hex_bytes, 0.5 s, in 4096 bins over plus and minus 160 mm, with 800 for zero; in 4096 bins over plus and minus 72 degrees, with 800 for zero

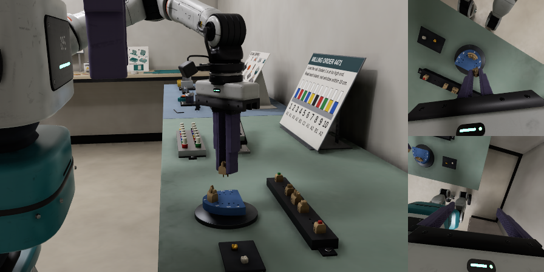R -78 14 352, 0 100 0, 17 0 -98, 128. L 42 245 769, 1 100 0, -67 0 74, 17. Base. Camera 336, 0 23 97, 100 2 0

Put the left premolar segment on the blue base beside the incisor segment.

8008008008008008000008D082591C7FB800881EF2800800800
